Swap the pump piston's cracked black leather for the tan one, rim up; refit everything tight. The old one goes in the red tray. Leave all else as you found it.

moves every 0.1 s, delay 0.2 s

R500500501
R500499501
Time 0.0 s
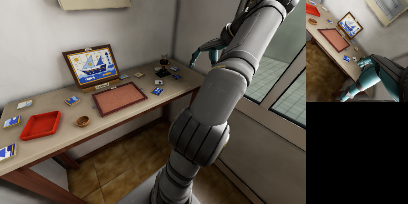C542 R540555350500600500443500582081t513490603i518589604m503590605e516552281

R500495501e500495500
R499490500e500490500
R499484501e500483499
R499480501e500479499
R500474501e500476501
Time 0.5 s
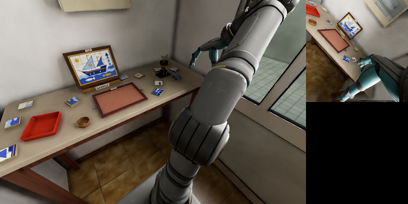C542 R540554350500600500443500582081t513490603i518589604m503590605e516553282

R500470501e501475504
R500468501e502475505
R500471501e501475503
R500474500e500475501
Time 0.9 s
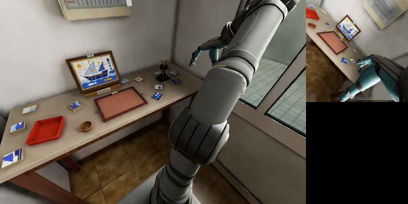C542 R540553350500600500443500582081t513490603i518589604m503590605e516552283

R499475500e500475500
R499476501e500475499
R500475501e500475500
R500476501e500475500
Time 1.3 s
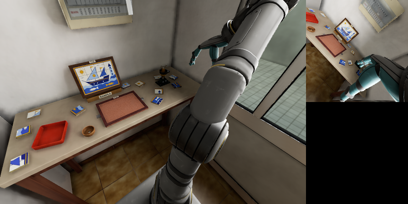C542 R540553350500600500442500582081t513490603i518589604m503590605e516552283

R499475501e500475500
R500475501e500475500
R500475501e500474499
R500474501e500474500
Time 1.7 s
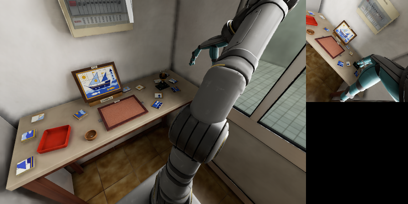C542 R540553350500600500443500582081t513490603i518589604m503590605e516552283

R500473501e500474500
R499474501e500474499
R499475501e500474499
R499475500e500474499
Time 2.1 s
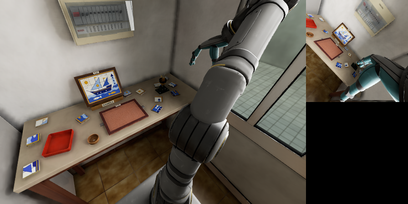C542 R540553350500600500442500582081t513490603i518589604m503590605e517552283

R500474500e500475500
R500475501e500475500
R500475501e500475500
R500476501e500475500
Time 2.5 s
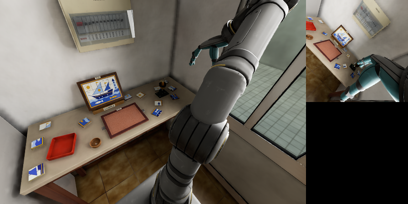C542 R540553350500600500442500582081t513490603i518589604m503590605e517552283

R499475501e500475500
R499475501e500475500
R499475501e500475499
R500478501e499474497
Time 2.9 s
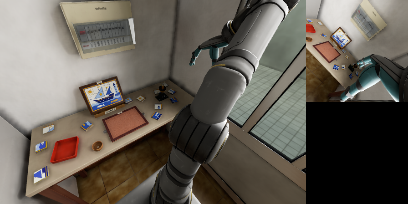C542 R540553350500600500442500582081t513490603i518589604m503590605e516552283

R500483501e498476495
R500489501e498483496
hold
hold
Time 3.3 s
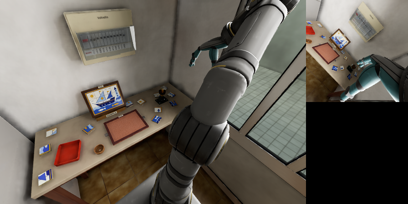C542 R540554350500600500442500582081t513490603i518589604m503590605e516553282

R499499501
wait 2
B502498499
B508490498
B517479496
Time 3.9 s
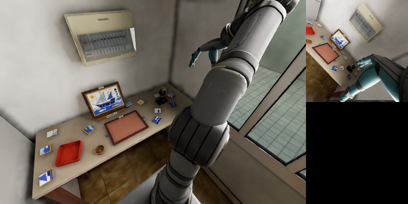C542 R540555350500600500443500582081t513490603i518589604m503590605e516552282

B526468494
B533460491
B538453490
B541449489
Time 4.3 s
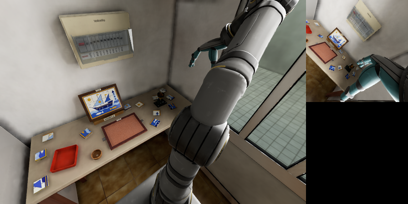C542 R540554350500600500443500582081t513490603i518589604m503590605e516552282

B542447489
B541449490
B537454491
B531462492
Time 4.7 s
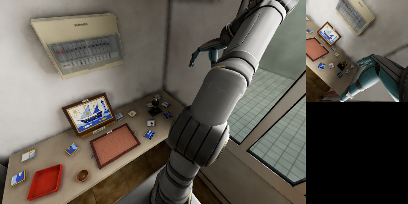C542 R540555350500600500442500582081t513490603i518589604m503590605e516552281

B524471493
B516481496
hold
hold
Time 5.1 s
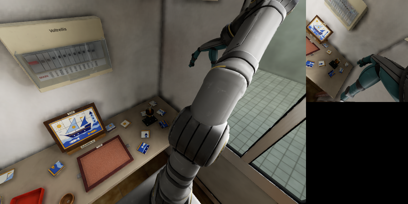C542 R540555350500600500442500582081t513490603i518589604m503590605e516552281

hold
hold
hold
hold
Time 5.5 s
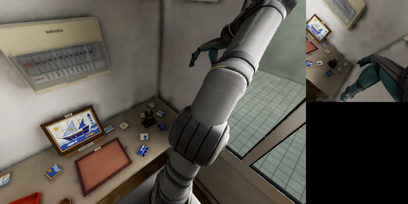C542 R540554350500600500443500582081t513490603i518589604m503590605e516552282

hold
Ri501500500m501500500
Ri502500500
Rm502500500
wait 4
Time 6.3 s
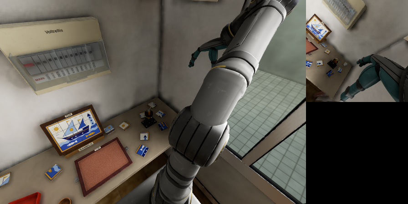C542 R540555350500600500443500582081t513490603i520589604m505590605e516552281

R497504503t500503501i500494501m500497500
R493510507t500508501i500488501m500491500
R486521513500501500500t500511501i500486501m500488500
R480531518t500512500i500488500m500488500
R475541522500502500500t500511500i500496500m500489500
R471546525t500504500i500496500m500495500
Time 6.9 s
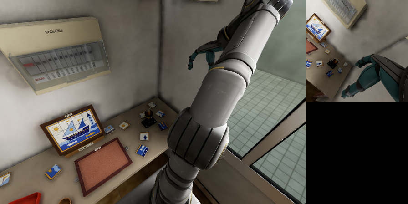C542 R537559353500600500443500582066t513499605i520576606m505580605e514552278

R469548527500502500500t500501500i500501500m500499500
R468549528500502500500t500509500i500495500m500497500
R469549528500502500500t500502500i500499500m500498500
R469549528500502500500t500508500i500496500m500495500
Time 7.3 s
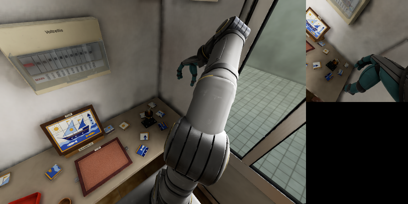C542 R527575361500600500445500583055t513505605i520572606m505573605e512552274

R470549528t500498500i500501500m500499500
R469549527500502500500
R469549527
R469549528501502500500m500501500
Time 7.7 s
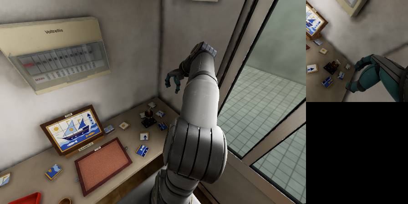C542 R517593371500600499446501584047t513510605i520569606m505569605e512552276

R469549528501502500500
R469549528
R469549527500502500500
R470549527500502500500
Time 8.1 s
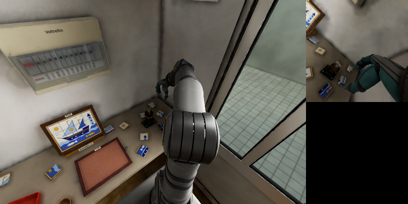C542 R506610380500600500448500586050t513508605i520571606m505570605e512552284

R473547524
R477542521501502500500
R485533514
R492523508
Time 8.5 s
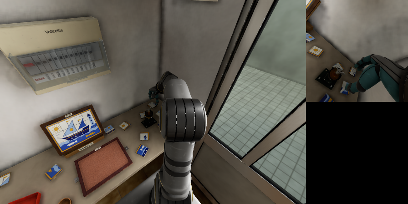C542 R497625388500600499450501587050t513508605i520571606m505571605e511554293

R497512503
hold
R500501500
hold
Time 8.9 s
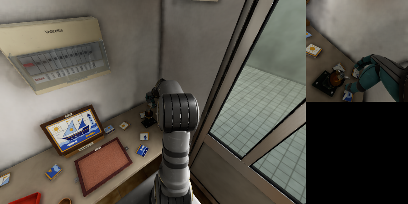C542 R493635392500600500451500587050t513508605i520571606m505571605e510556299

hold
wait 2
R498502504
R495506507
R494515510
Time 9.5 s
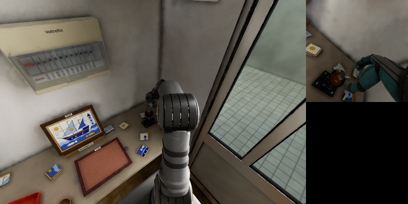C542 R493635392500600500451500587050t513508605i520571606m505571605e510556299

R494521510
R496522507
R498518504
R500511503
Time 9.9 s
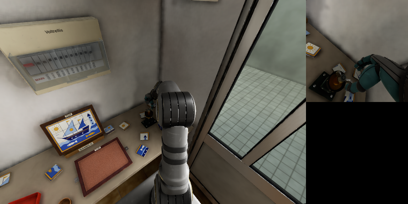C542 R491642395500600500451500587050t513508605i520571606m505571605e509559304

R500505504
R500501506
R499499507
R499499507
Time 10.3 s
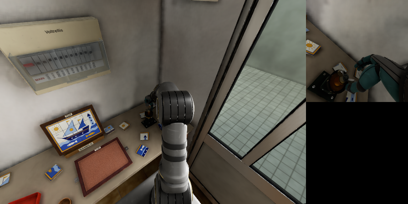C542 R490644397500600500451500587050t513508605i520571606m505571605e509560307

R498500506
R497500506t500501500
R496500506
R495500506t499505500
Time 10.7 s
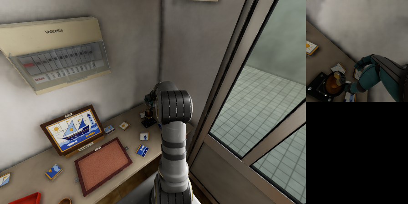C542 R490644399500600500451500587053t513504605i520571606m505571605e509561308

R494500506t499506500
R493500505t499507500
R493500505
R493500504t501508500
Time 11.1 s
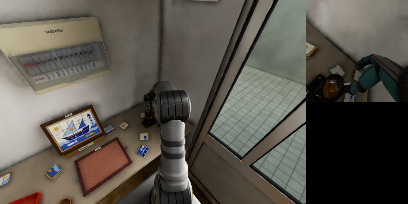C542 R489644400500600500451500587054t512504604i520571606m505571605e508561309

R494499503
Rt503507500
hold
R498500500
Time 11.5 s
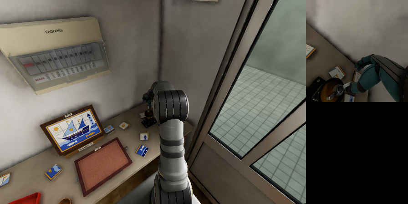C542 R487644401500600500451500587050t511508604i520571606m505571605e508562310

Rt503504500
hold
Rt504503500
hold
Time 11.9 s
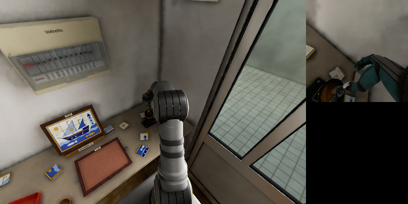C542 R486644401500600500451500587048t511510604i520571606m505571605e507562310

Rt504502500
hold
Rt503501500
hold
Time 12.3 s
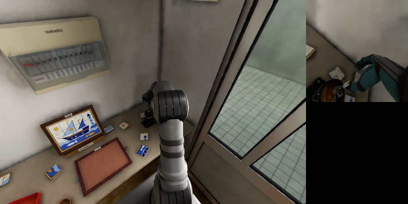C542 R486644401500600500451500587048t513510604i520571606m505571605e507562310

R498500500t503500500
R496500500
R490500499t503500500
R485499497t503500500
R481499490
